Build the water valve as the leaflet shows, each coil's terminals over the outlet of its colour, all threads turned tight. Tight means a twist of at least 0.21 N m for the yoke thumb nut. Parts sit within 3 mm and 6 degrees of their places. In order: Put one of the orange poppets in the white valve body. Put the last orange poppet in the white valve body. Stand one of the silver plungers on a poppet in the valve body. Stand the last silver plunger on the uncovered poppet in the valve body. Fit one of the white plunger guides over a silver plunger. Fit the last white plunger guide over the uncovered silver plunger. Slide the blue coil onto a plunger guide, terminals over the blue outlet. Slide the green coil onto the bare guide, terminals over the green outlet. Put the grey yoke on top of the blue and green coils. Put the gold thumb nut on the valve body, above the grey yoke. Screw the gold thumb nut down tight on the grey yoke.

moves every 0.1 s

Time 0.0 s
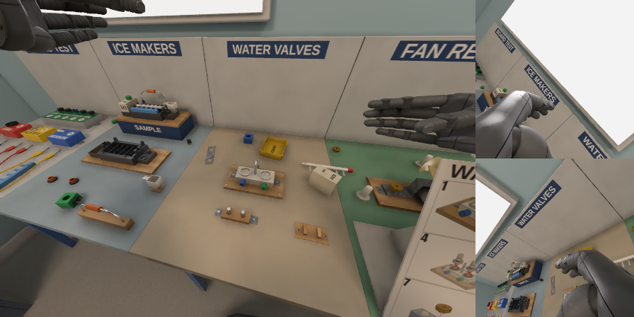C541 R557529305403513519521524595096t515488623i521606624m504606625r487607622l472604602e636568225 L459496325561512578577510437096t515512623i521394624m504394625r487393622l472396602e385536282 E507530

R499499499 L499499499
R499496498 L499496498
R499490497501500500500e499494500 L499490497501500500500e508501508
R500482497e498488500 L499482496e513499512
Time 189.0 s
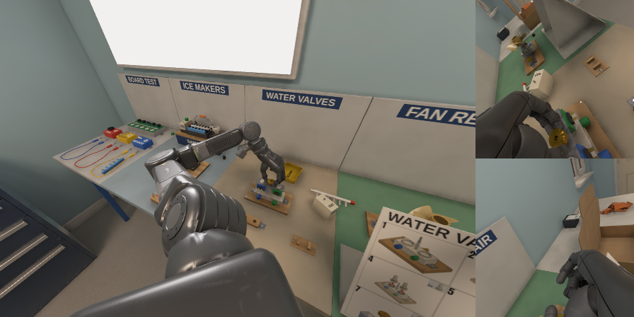C538 R639562288527557578595500468019t517523606i517571608m506543574r490540566l479539559e601572190 L530619364500600500417500555019t515470624i524437626m506436625r490460557l479460552e443581347 E572538

L501499499500562501500t501481494i498510497m500508497r500499499l500499499
L501499499500562500500t501480493
L501499499500562500500t501477493i498511497m500508497r500499499l500499499
L501499498500554501500t501476492i498512496m500509497r499499499
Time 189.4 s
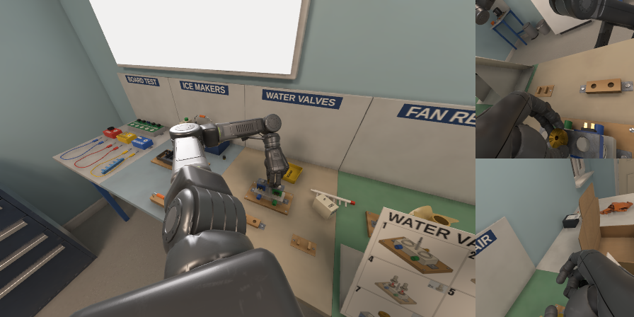C538 R639562288527557577595500468019t517523606i517571608m506543574r490540566l479539559e601572189 L530619364501600500490500600020t516471624i524437626m506436625r490459557l478459551e461563360 E572538

L501499498500532501500t500475491m500510496r499498499
Lt500476491m500509496
L500499498500502500500t499477492
hold
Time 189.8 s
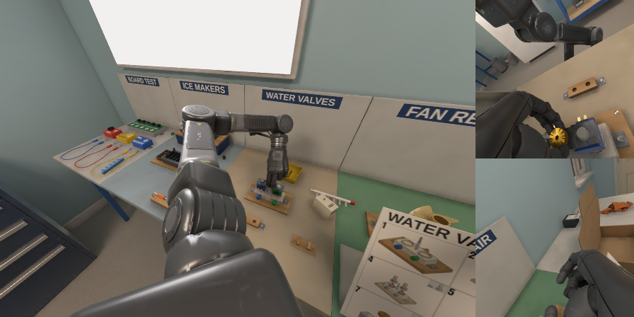C538 R639562288527557578595500468019t517523606i517571608m506543574r490540566l479539559e600572189 L530619364500600499518501598019t517471624i524437626m507436625r490457556l478458551e469554363 E572538

Lt499479493i498511496m499508497
L500499498501499500500t499490498i499505499m500504499
L500498498501497500500t500501500i500499500m501500500
L500498498500492500500i500499500m500499500
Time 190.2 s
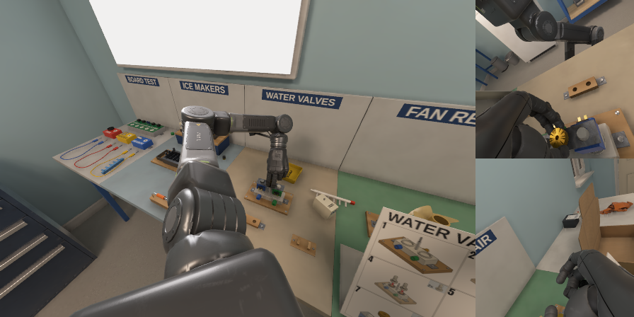C538 R639562288526557578595500468019t517523606i517571608m506543574r490540566l479539559e600572189 L530619364500600500517500599021t517472625i525436626m507435625r490457556l478458551e468555362 E572538

L500498498500487501500t500501500i500498500m500498500
L499498498501473501500t500501500i500498500m500498500e476527493
L499499498501456500500t500503500i500496500m500496500
L497499499500446500500t499503500i499495500r500502504l501501504e456551476
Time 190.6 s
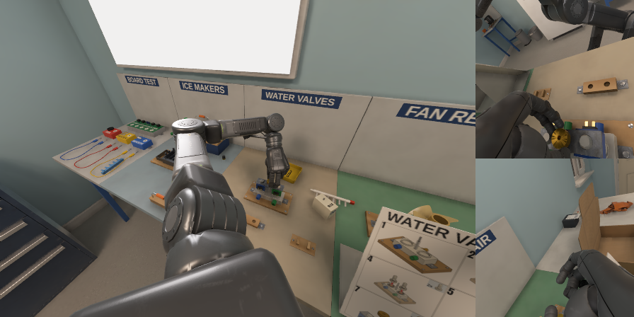C538 R639562288526557578595500468019t517523606i517571608m506543574r490540566l479539559e600572189 L530618364500600500488500599026t517474625i525434626m507433625r490457556l478458551e458566359 E572538

L498499499500444500500t499503499i499497500r500501503l500501503
L499499498500443501500t499501499m500499500r500502507l501502506e462537469
L500499498500443500500r500500504l500501503
L500498499500443500500t499499500r500500504l500500503
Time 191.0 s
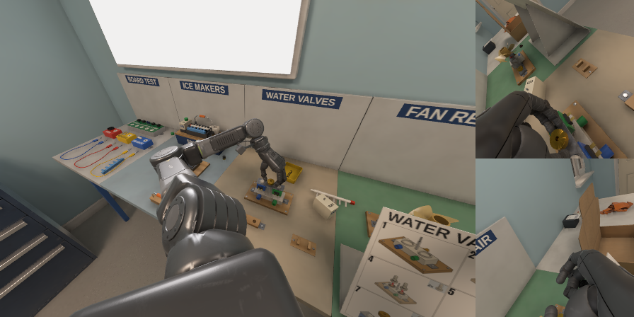C538 R639562288526557578595500468019t517523606i517571608m506543574r490540566l479539559e601572189 L530619364500600500414500550032t516477624i524430626m507431625r490459562l478461556e442583346 E572538

L500499499500443500500r500500502l500500502
L500499498500444500500r500500502e482516476
L500499498500446500500r500500502
L501499499500448500500l501500501
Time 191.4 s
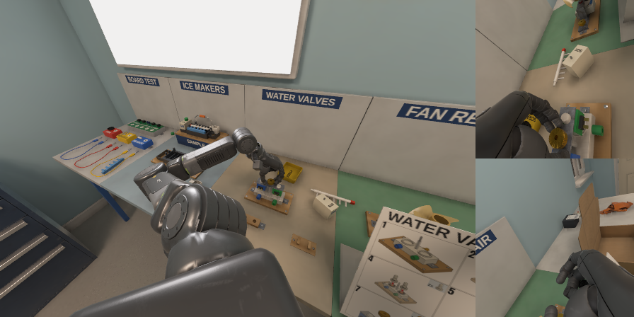C538 R639562288527557578595500468019t517523606i517571608m506543574r490540566l479539559e601572190 L529618363499600500404499473031t515476624i524430626m507431625r490459565l478461558e434589336 E572538

L501499499500448500500r500501501l501500501
L501499500500447500500
L502499500501444500500r500501501
L501499500501452500500
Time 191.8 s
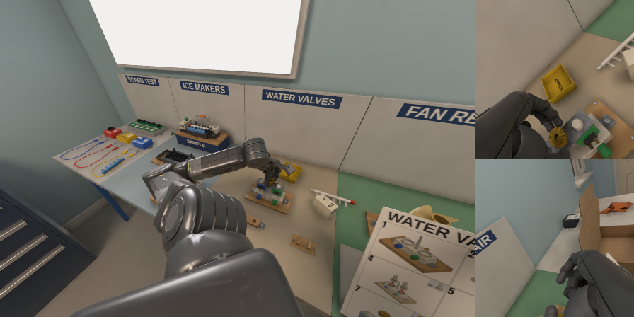C538 R639561288527557578595500468019t517523606i517571608m506543574r490540566l479539559e601572190 L529619363500600499449499414031t515476624i524430626m507430625r490460566l479461559e440591341 E572538

L501498500501472500500
L500498500500490501500
hold
hold
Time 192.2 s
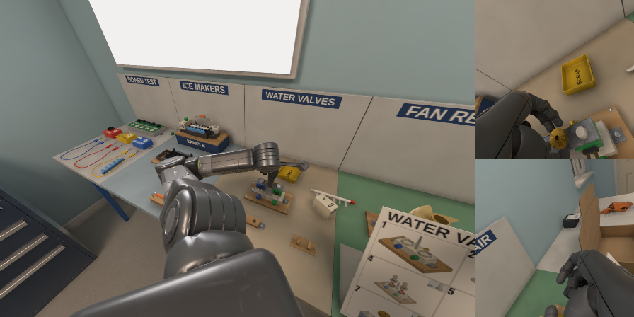C538 R639562288527557578595500468019t517523606i517571608m506543574r490540566l479539559e600572190 L529618363500600500472500404031t515476624i524430626m507430625r490460566l479461559e446589346 E572538

L500500499500502500500t500499500i500504499m500502500
L500500499500505500500t500495500i500507499m500505500
L500500499500508500500i500506500
L500500499500512500500t500496500i500502500m500505500
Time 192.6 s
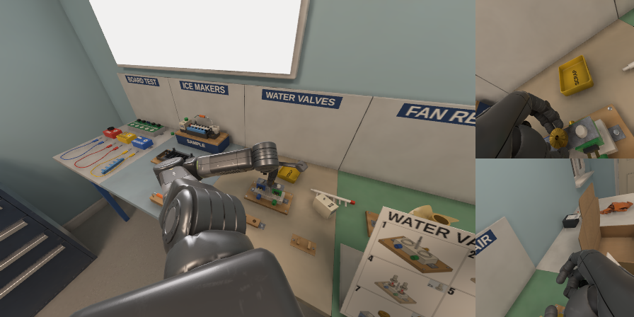C538 R639562288527557578595500468019t517523606i517571608m506543574r490540566l479539559e600572190 L529618364500600500466500406024t515473624i524434625m507434626r490460566l479461559e444589344 E572538

L500500498500522500500t500501500m500501500
L500500498500534500500t501484495i499509497m499508496r500500498l500500499e478503480
L499499499500544500500t503468487i498516494m499516492r500500497l500500497
L499499499500550500500t505458479i497522491m499522489
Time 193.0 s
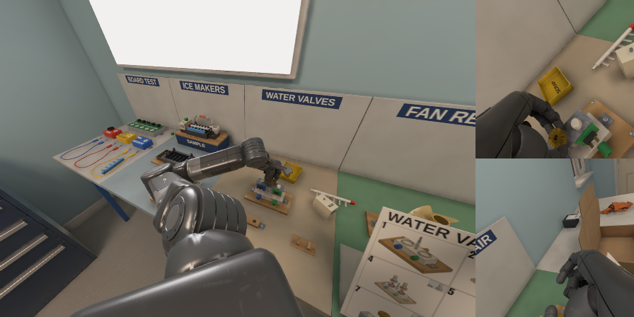C538 R639562288526557578595500468019t517523606i517571608m506543574r490540566l479539559e600572189 L529619363499600499429499430019t516470623i524436625m506435625r490460565l478461558e437591338 E572538

L500498499500552499500r500500497e487486496
L500498499500551499500i496522492r500500497l501499498
L501498499500551499500t505462481i495520492l501499498
L501498498500553500500t505465483i495518493m498520491r500500497l501499498e518494519
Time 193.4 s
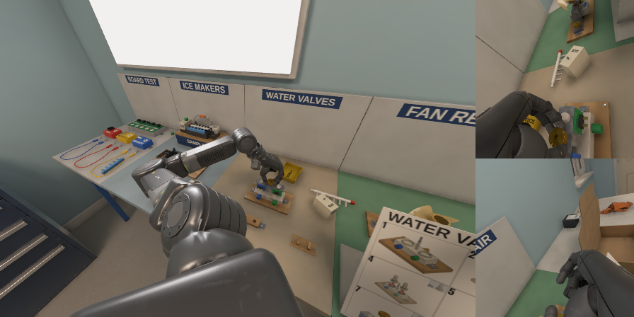C538 R639562288527557578595500468019t517523606i517571608m506543574r490540566l479539559e601572189 L529619364499600500401499487018t515469623i526438625m508435625r490460562l479460555e435585339 E572538

L501498498500556500500t504469486i495515494m498516493l500500498
L501498498500559500500t504472489i496514495m498514494r500499497l500500498
L501498498500560499500t504474491i497512496m498514495l500500498
L501498498500561499500t503476491i497512496m499512495r500499498l500499498e540461534
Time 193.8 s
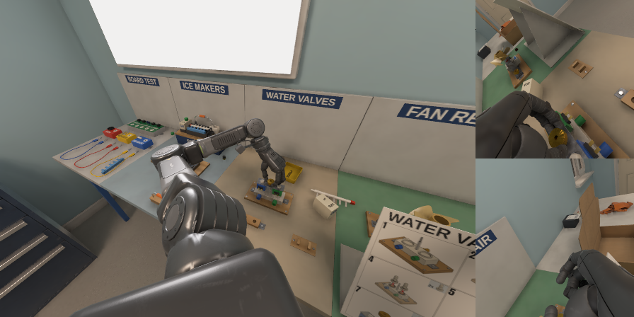C538 R639562288527557577595500468019t517523606i517571608m506543574r490540566l479539559e601572189 L529619364500600500430500571019t516470624i524437625m506436625r490459558l478460553e447579350 E572538

L501498498500561500500t502476491i498511496m499511496r500499498
L501498498500561500500t501477492m500510496
L500498498500556500500r500499499l500499499
L500498498500535500500t500474491i498513496m500511496r500498499
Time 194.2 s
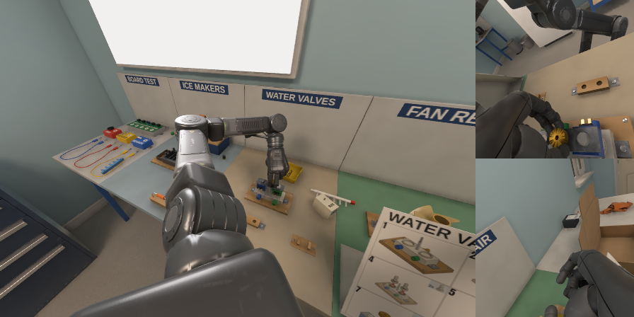C538 R639562288527557577595500468019t517523606i517571608m506543574r490540566l479539559e600572189 L529619363500600500507500600019t518471624i524437625m506437625r490458556l478458551e465558361 E572538

L500498498500513501500t500474490m500511495
L500498498500503500500
Lt499475490
hold
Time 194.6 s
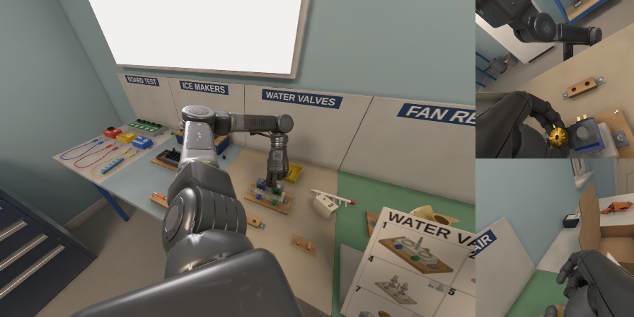C538 R639562288527557578595500468019t517523606i517571608m506543574r490540566l479539559e600572189 L530619364500600500519500598019t518470624i525437625m507436625r490457556l478458551e469554362 E572538

Lt499477492i497512496m499510496
L500498498500499500500t499489497i498506498m500505498
L500498498500497500500t501500500i501500500m501500500
L500497498500492500500t500501500i501499500m500499500
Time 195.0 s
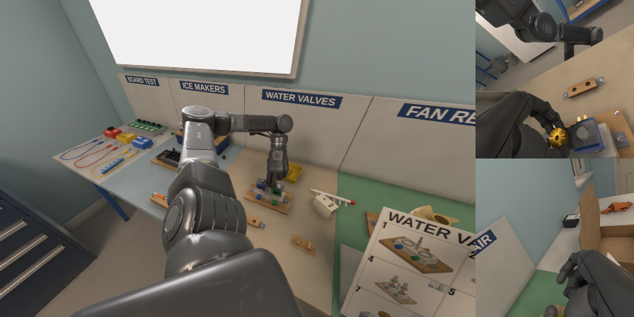C538 R639562288526557578595500468019t517523606i517571608m506543574r490540566l479539559e600572189 L529619364500600499517501598021t517472624i524436625m507436625r490457556l478458551e468555362 E572538

L500497498501487500500t500501500i500498500m500498500
L499498498501474500500t500501500i499498500m500498500
L499499499500458500500t500502500i500497500m500497500e464541485
L498499499500446500500t499503500i500496500m500496500r500501502l500501501
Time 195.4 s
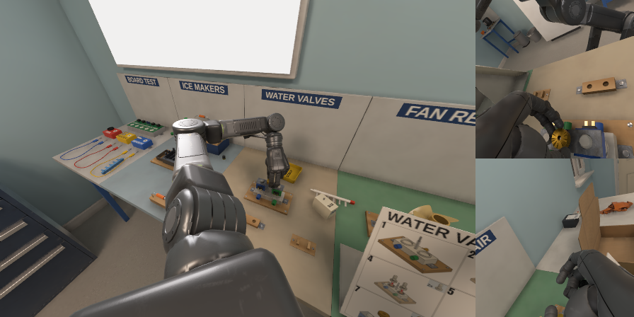C538 R639562288526557578595500468019t517523606i517571608m506543574r490540566l479539559e600572189 L530618364500600500480500598027t517475625i525434626m507433626r490457556l478458551e459566359 E572538

L498499499500443500500t498503500i499497500r500502506l501502505e457546471
L499499498500443500500t498501500i499498500r500502504l500502504
L499499498500444501500r500503504l501502506
L500499498500443500500r500502504
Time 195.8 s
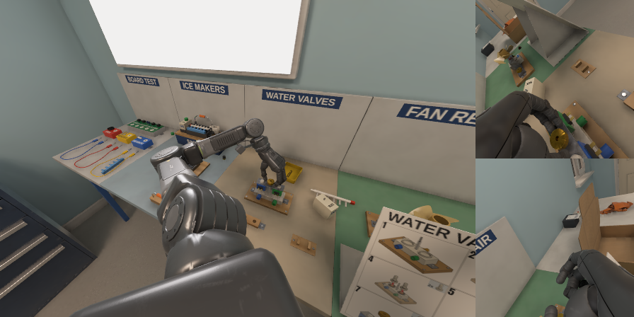C538 R639562288526557578595500468019t517523606i517571608m506543574r490540566l479539559e601572189 L530619364500600500420500561031t515477624i524430626m507430625r490459560l478460555e443583346 E572538

L500499499500443500500l501501504e472516471
L500499499500444500500e480515475
L500499498500446500500r500500502
L501499499500447500500r500499501
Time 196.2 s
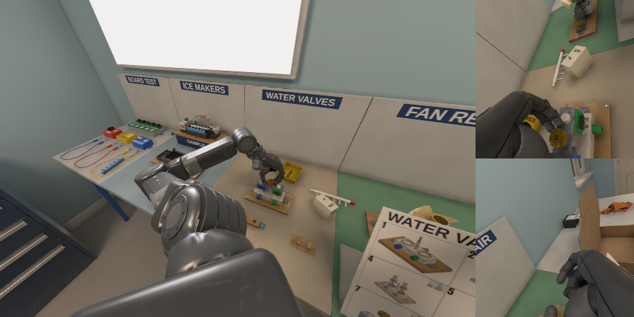C538 R639562288527557578595500468019t517523606i517571608m506543574r490540566l479539559e601572190 L529619364500600500403499475031t515476624i524430626m507430625r490461564l479461559e435590336 E572538

L501499499500447500500r500499501
L502499499500445500500r500499501
L502499500500443500500
L501498501501451500500
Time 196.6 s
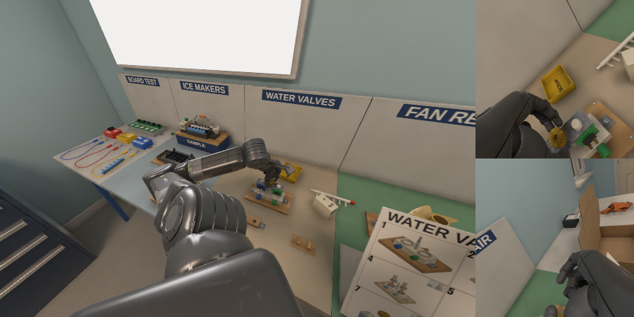C538 R639562288527557578595500468019t517523606i517571608m506543574r490540566l479539559e601572190 L530619363500600499440499420031t515476624i524430626m507430626r490460566l479461559e441591341 E572538

L500498501501472501500
hold
L499499499500499501500
hold
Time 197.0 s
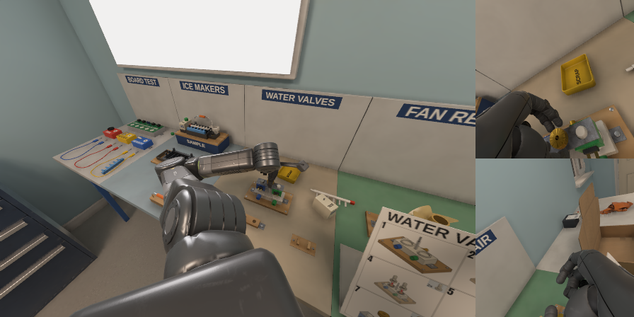C538 R639562288527557578595500468019t517523606i517571608m506543574r490540566l479539559e600572190 L529619364500600500471500404031t515476624i524430626m507430626r491460566l479461559e446589346 E572538

Lt500498500i500502500m500502500
L501499499500502500500t500495500i500506500m500506500
L501500499500504500500t500495500
L500500499500507500500t500495500i500506500m500506500
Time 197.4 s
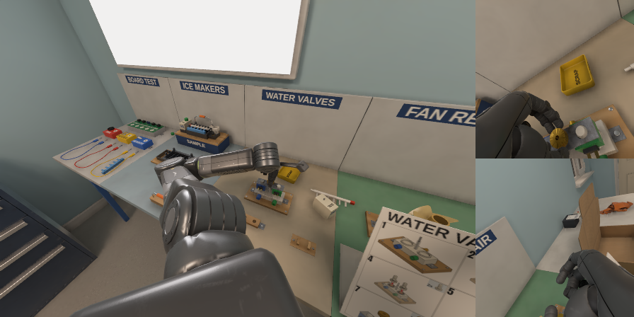C538 R639562288527557578595500468019t517523606i517571608m506543574r490540566l479539559e600572190 L530619364500600500469500405024t515473625i524434626m507434626r491460566l479461559e445589345 E572538

L500500499500510500500t500498500i500501500m500500499
L499500498500520500500t501487496i499507498m499507497r500500499
L499500498500531500500t502471489i497515495m499514494r500500497l500499498
L499500499500542500500t504462482i497520492m499520491l501500497
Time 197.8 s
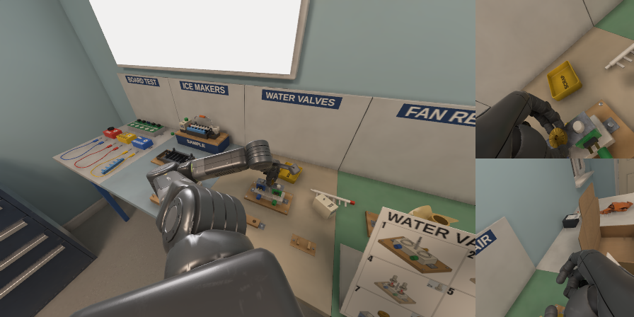C538 R639562288526557578595500468019t517523606i517571608m506543574r490540566l479539559e600572189 L529619363499600500444499417020t516470624i524436626m506435625r491460565l479461559e440592340 E572538

L500499499500549500500t503465483r500500497l501500497
L499499500500552500500t502466484m499520491r500500497l501500497e484485495
L500499500500553499500t502467485
L500499500500554499500t501470487i496516494m500519492r499500497l500500498
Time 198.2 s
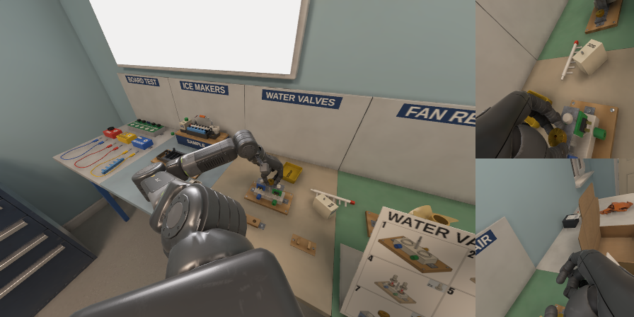C538 R639562288527557578595500468019t517523606i517571608m506543574r490540566l479539559e601572190 L529619363499600500403499475017t517468624i525438625m504435625r491460561l479461555e434587337 E572538

L501499501499555499500t500472488i496514495m501517493r499500497l500500498e516491519
L501499500499556500500t499475490i497513496m501515494l500500498
L501499500500558500500t499476491i497512496m500514494r500499498l500499498
L502499500500560500500t499477492i498511497m500514495r500499498
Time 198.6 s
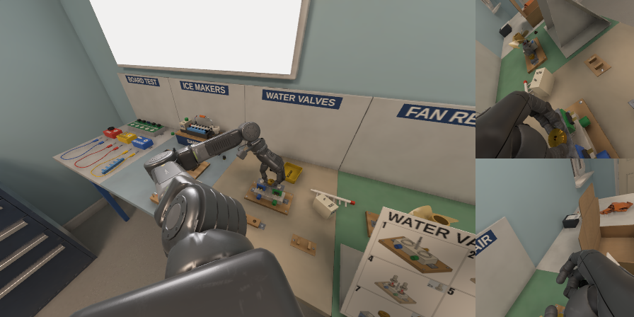C538 R639562288527557578595500468019t517523606i517571608m506543574r490540566l479539559e601572190 L529619364500600500415500552018t517470624i524438625m506435625r490460558l479460553e442582346 E572538

L502499499500562500500t499478492i498510497m500513495l500499499
L502499499500562500500t498478493i498509497m500512496r500499499l500499499
L502498499500562501500t498479493i498508497m500510496
L502498499500557501500t498479493r500498499l500499499
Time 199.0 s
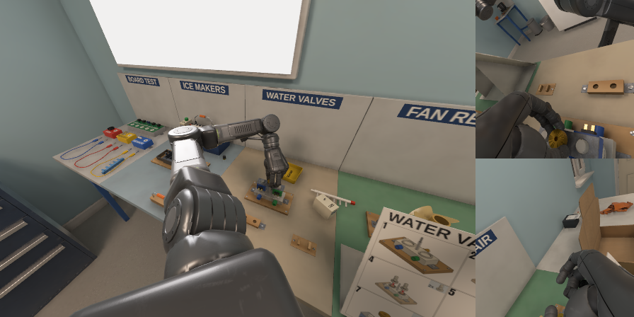C538 R639562288527557577595500468019t517523606i517571608m506543574r490540566l479539559e601572189 L529619363500600500486500599019t516471624i524439625m506436625r490459557l478459551e460565359 E572538

L502498499500537501500t498479493i498507497
L501498498499515500500t498478492i498508497
L501498498t498475491i498510497m500511496
Lt498473489i497512496m499513494
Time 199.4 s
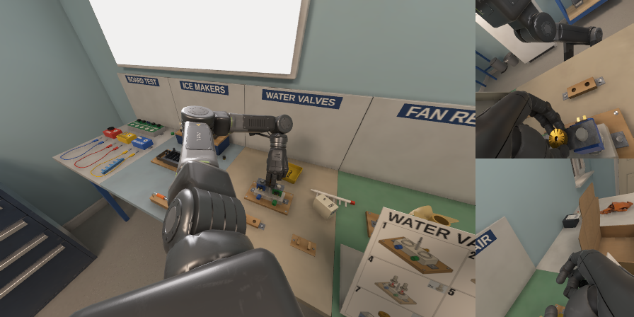C538 R639562288527557578595500468019t517523606i517571608m506543574r490540566l479539559e600572189 L529619364500600500518500598019t517471624i524438625m506436625r490457556l478458551e468555362 E572538

Lt498471489m499514494
L502498497501499501500t499485496i499506498m500507497
L502498497501497501500t500501500i501500500m501500500
L502497497500493500500t500501500i500499500m501499500
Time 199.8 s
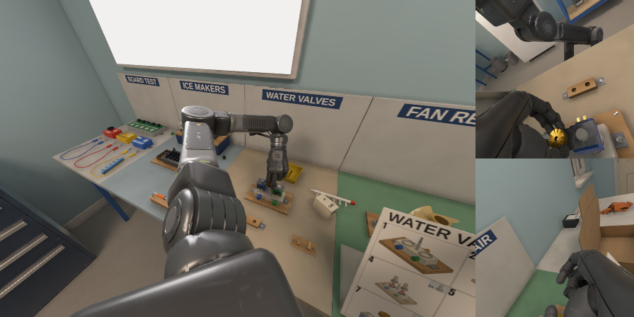C538 R639562288527557578595500468019t517523606i517571608m506543574r490540566l479539559e601572189 L529619364500600500518500598019t517471624i525438625m506436625r490457556l478458551e468555362 E572538

L501497498500488500500t500501500i500498500m500498500
L500498499500476500500t499501500i499498500m500497500e478524494
L499498499500459500500t499501500i500498500m500497500
L498499499500447501500t499502499i500496499m500496500e458549478
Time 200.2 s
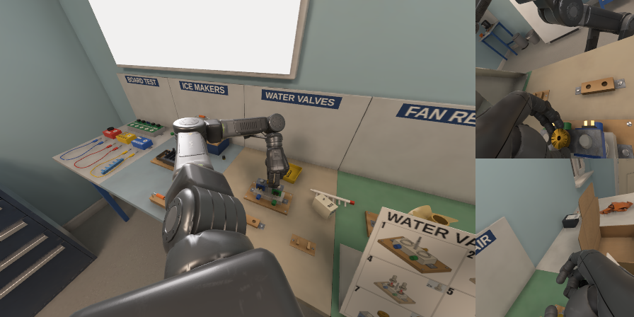C538 R639562288526557578595500468019t517523606i517571608m506543574r490540566l479539559e600572189 L529619364500600500482500598026t517475625i525435625m507433625r490457556l478458551e459565359 E572538

L499499499500443500500t500502499i500497500
L499498498500444500500t500502499
L500498498500444500500t500501500i500499500r500501502l500501502e465532468
L500499498500443501500t499500500i499499500r500501504l500501503
